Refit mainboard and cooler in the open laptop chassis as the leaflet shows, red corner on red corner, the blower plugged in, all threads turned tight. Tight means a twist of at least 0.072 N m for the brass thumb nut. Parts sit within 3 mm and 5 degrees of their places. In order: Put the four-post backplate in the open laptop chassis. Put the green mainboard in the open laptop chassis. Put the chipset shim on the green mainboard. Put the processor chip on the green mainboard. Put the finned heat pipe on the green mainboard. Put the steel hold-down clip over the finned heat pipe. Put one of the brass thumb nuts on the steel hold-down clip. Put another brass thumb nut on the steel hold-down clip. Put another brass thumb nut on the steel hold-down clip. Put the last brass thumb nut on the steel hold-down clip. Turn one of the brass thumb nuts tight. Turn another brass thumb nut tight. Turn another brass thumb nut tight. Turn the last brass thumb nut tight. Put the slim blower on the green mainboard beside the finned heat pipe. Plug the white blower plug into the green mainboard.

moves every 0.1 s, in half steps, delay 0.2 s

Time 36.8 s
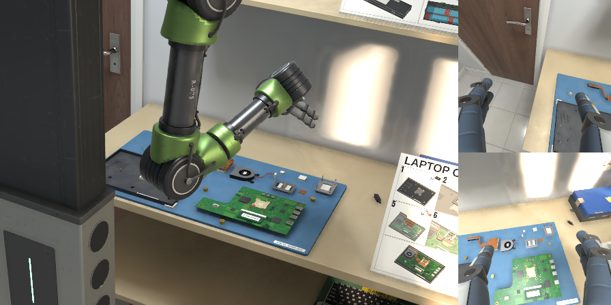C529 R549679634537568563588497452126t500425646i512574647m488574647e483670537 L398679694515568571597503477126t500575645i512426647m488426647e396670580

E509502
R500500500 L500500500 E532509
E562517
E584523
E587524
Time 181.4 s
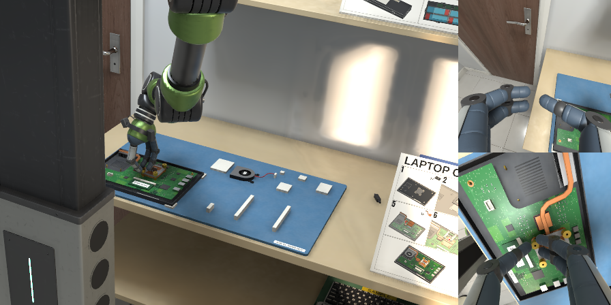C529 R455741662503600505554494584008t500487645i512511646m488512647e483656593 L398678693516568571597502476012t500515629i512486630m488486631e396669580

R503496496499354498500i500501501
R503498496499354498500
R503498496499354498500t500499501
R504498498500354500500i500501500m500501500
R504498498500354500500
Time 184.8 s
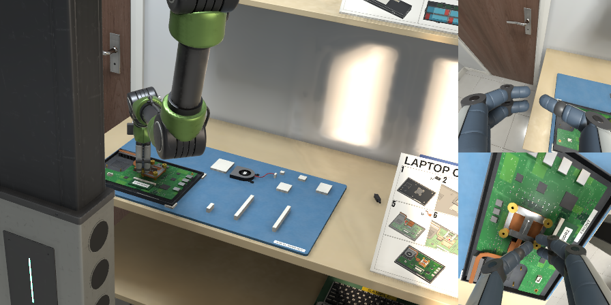C529 R455741663500600494508494400004t500489646i512510647m488510647e485666569 L398678693516568571597502476012t500515629i512486630m488486631e396669580

R503498496502632499500i500497498m500496498
R504498495501642497500
R503498494501644497500
R501496493501646497500
R501496493499646498500
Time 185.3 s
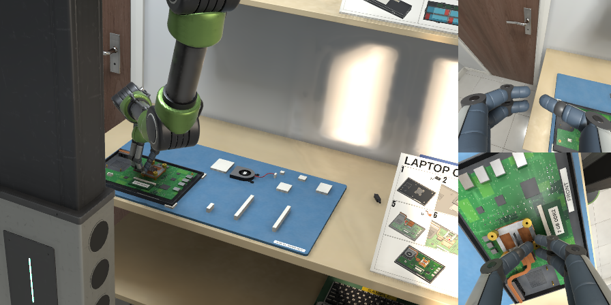C529 R456742663495600496430494429001t500490646i512509646m488508646e481664575 L398678693516569571597502476012t500515629i512486630m488486631e396669580

R499498494499646498500
R498498492497644499500
R498496492497644499500
R496496493498644501500
R496496493498644501500
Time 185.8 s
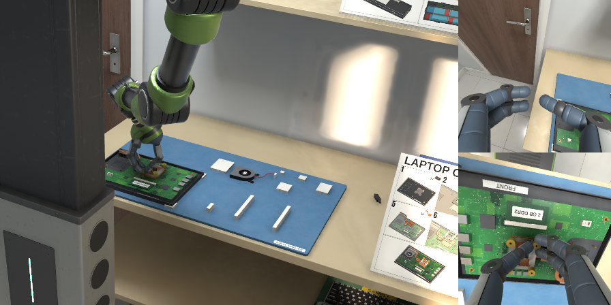C529 R456742662495600502404494526001t500490646i512509646m488508646e474657589 L398678693516568571597502476012t500515629i512486630m488486631e396669580

R495496496498646501500
R495496496498646501500
R495496498498646501500
R495496498499644503500
R496496500499644503500
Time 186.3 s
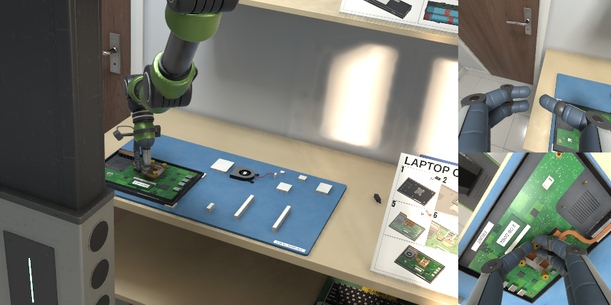C529 R455742661500600506475494597001t500490646i512509646m488508646e475651600 L398678693516568571597502476012t500515629i512486630m488486631e396669580

R496498500501646502500
R496498502501646502500
R496498502501646502500
R497498504502646504500
R499498503502646504500
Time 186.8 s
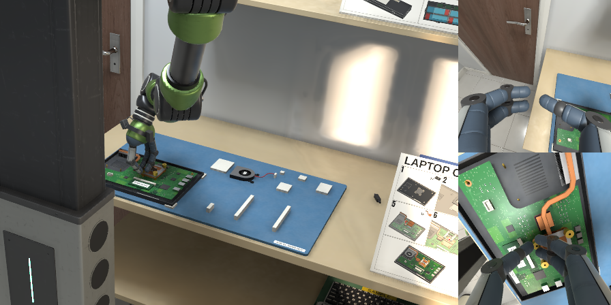C529 R454742662505600503572494570001t500490646i512509646m488508646e482656594 L397678693516568571597502476012t500515629i512486630m488486631e396669580

R502498504504646503500
R501498502503644501500
R503498501503644501500
R503498501503638501500
R504498500503632501500
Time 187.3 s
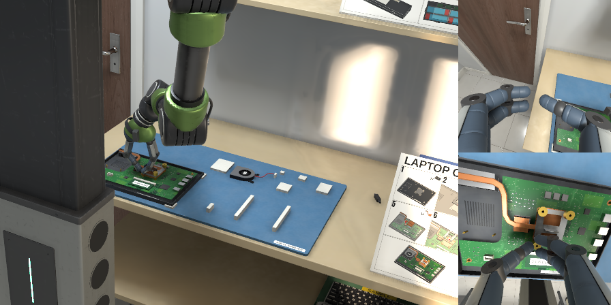C529 R454742662506600497596493472001t500490646i512509646m488508646e486664578 L397678693516568571597502476012t500515629i512486630m488486631e396669580

R503498501503610501500
R502498499504572500500
hold
Rt500506497i500497499
Rt500505498m500498499
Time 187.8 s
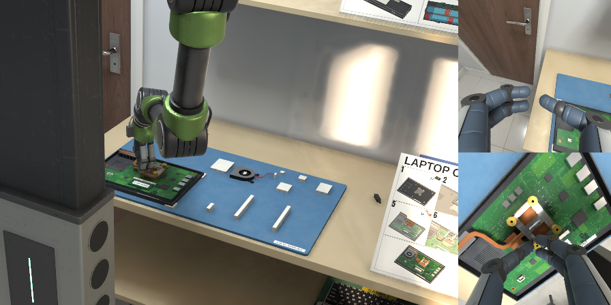C529 R454741663502600495547495412001t500491645i512509646m488508646e486666570 L398678693516568571597502476012t500515629i512486630m488486631e396669580

hold
Ri500497499
Rt500503499i500499500m500499500
R502498495t500499499i500501500m500502500
Rt500496500i500504500m500504500
Rt500495500i500504500m500504500
Rt500496500m500504500
R501498497500498500500t500498500
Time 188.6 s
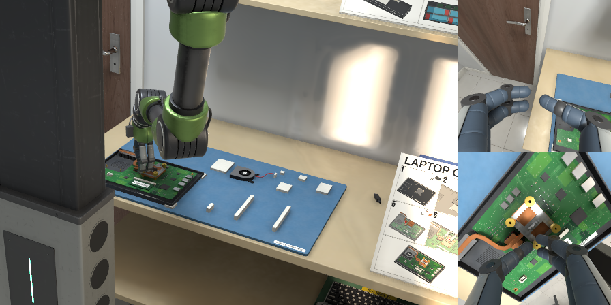C529 R454741663503600496545495411006t500488645i512511646m488511646e486667569 L398678693516568571597502476012t500515629i512486630m488486631e396669580

R501498497500468500500m500501500
R501496497498430501500
R500496496498394501500
R498494496500372500500
R497494499501360502500
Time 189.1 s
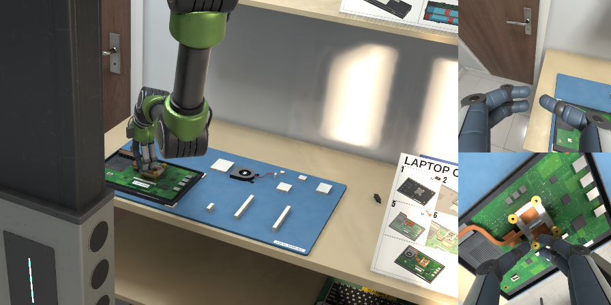C529 R455741662504600495564494424011t500485645i512514646m488514646e487666570 L398678693516568571597502476012t500515629i512486630m488486631e396669580

R499494498501354502500
R499496498499354503500
R500496496499354503500
R500496496499354503500
R502496495498354501500
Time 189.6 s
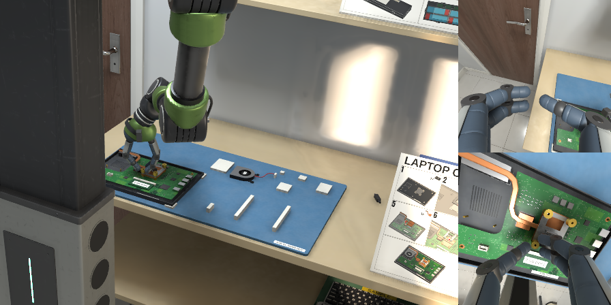C529 R455741662506600501599494514011t500485645i512514646m488514646e486663581 L398678693516568571597502476012t500515629i512486630m488486631e396669580

R502498495498354501500
R502498495498354501500
R502498495498354501500
R503496496497354499500
R503496496499354498500
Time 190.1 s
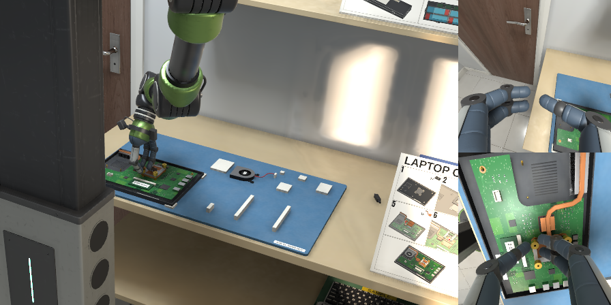C529 R455741662502600506535494593011t500485645i512514646m488514646e481655596 L398678693516568571597502476012t500515629i512486630m488486631e396669580

R503496496499354498500
R503498496500354500500
R504498498499354498500
R504498498499354498500
R502498499499354498500
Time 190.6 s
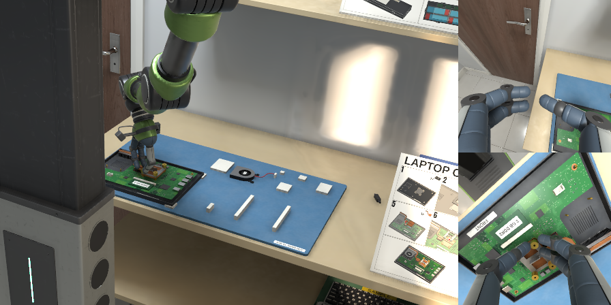C529 R455741662496600505435494576011t500485645i512514646m488514646e475651598 L397678693516568571597502476012t500515629i512486630m488486631e396669580

R502498499499354498500
R502498499500354500500
R502498499502354499500
R502500499502354499500
R502500499502354499500
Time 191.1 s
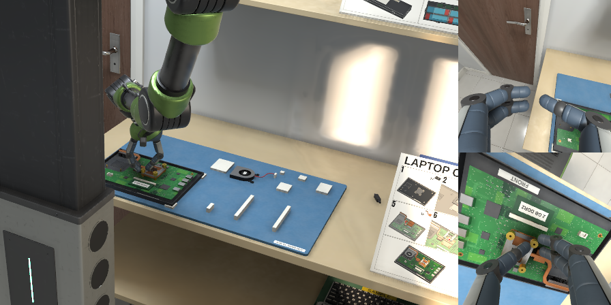C529 R455741662494600498402494480011t500485645i512514646m488514646e475659586 L398678693516568571597502476012t500515629i512486630m488486631e396669580

R502500499502354499500
R500500500503358501500
R500502500503364501500
R500502500503378501500
R500502500503416501500
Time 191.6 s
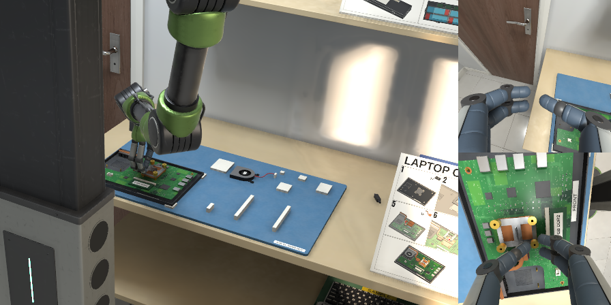C529 R455741662498600494469493405011t500485645i512514646m488514646e482665572 L398678693516568571597502476012t500515629i512486630m488486631e396669580

R501500502503456501500
hold
hold
hold
hold
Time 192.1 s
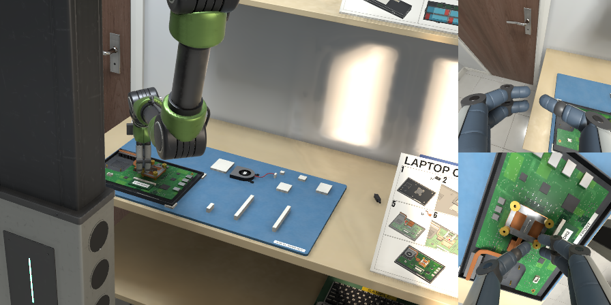C529 R455741663501600495516495401011t500485645i512514646m488514646e485667569 L398678693516568571597502476012t500515629i512486630m488486631e396669580

R503500496500504500500t500505500i500496500m500496500
R503500496500508500500
R503500496500512500500i500496500m500496500
R501500497500518500500i500495500m500496500
R503500496500550500500t500499500m500496500
R503500496500584500500t500502499i500499500m500499500
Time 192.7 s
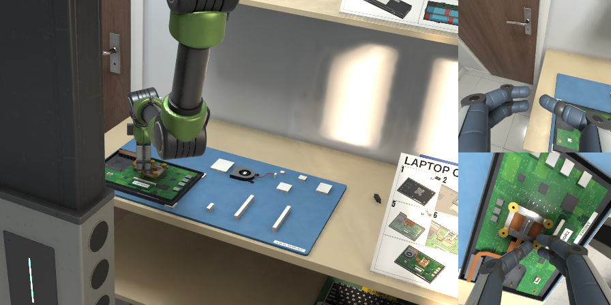C529 R455741663501600495512495401005t500489646i512511646m488511646e485667569 L398678693516568571597502476012t500515629i512486630m488486631e396669580

R504498495500616500500t500506498i500499499m500498499
R503498496502632499500t500509496i500498498m500497498
R504498495502642499500
R503498494501644497500t500508497i500498499
R503496494499646498500t500507498
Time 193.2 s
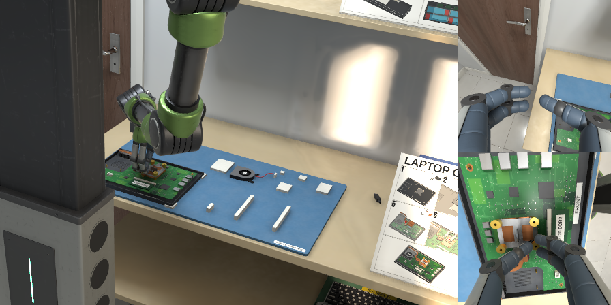C529 R455742663497600494454494411003t500489646i512508646m488509646e482665573 L398678693516568571597502476012t500515629i512486630m488486631e396669580

R501496493499644498500
R501496493499644498500
R498498492499644498500
R498498492499644498500
R498496492499644498500
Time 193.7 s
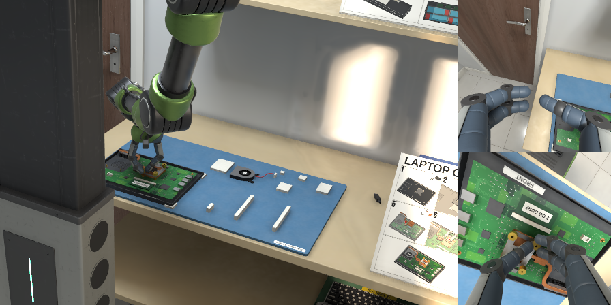C529 R456742662494600500400494495002t500490645i512509646m488510646e475659586 L398678693516568571597502476012t500515629i512486630m488486631e396669580

R499496494498644501500
R497496495498644501500
R497496495498644501500
R496496497500644500500
R496498497500644500500
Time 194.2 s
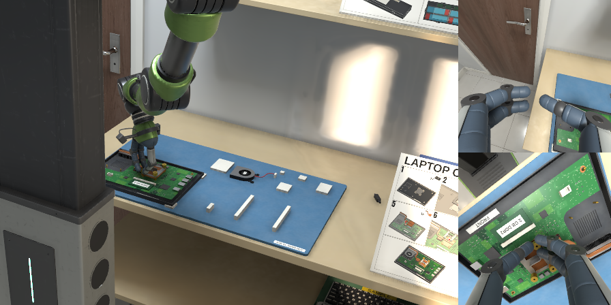C529 R455742661497600505447494584002t500490645i512509646m488510646e475651598 L398678693516568571597502476012t500515629i512486630m488486631e396669580

R497498499500646500500i500497499m500495498
R497498499498646501500
R497498499499646503500
R498498501501644502500
R500498500501644502500
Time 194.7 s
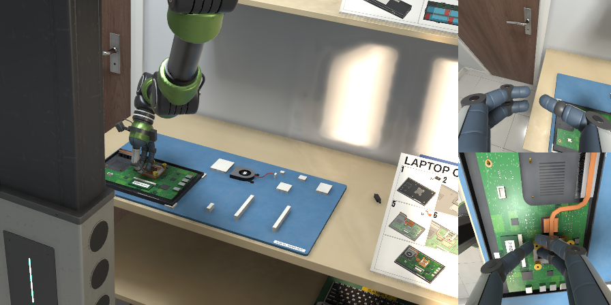C529 R455742661503600505547494588002t500490645i512509646m488510646e481654596 L398678693516568571597502476012t500515629i512486630m488486631e396669580

R500498500501644502500
R503498501501644502500
R503498501500644500500
R503498501500644500500
R502498499502638499500
